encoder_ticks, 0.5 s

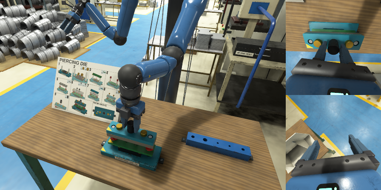R joints 59 9 132 32 -103 152, 404 -530 353, 70 -16 -70, -23 -97 0, 94. L joints 6 33 71 0 -104 7, 622 276 169, 0 -1 -100, -23 97 -1, 42. Torso joints 832. Base. Camera 960 608 650, -63 -52 -57, -65 76 3
2720,2156,3546,2414,874,3782,94,2122,2424,2854,2052,863,2127,42,832,0,0,2048

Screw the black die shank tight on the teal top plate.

2720,2156,3546,2414,874,3782,94,2125,2421,2859,2053,861,2892,42,832,0,0,2048
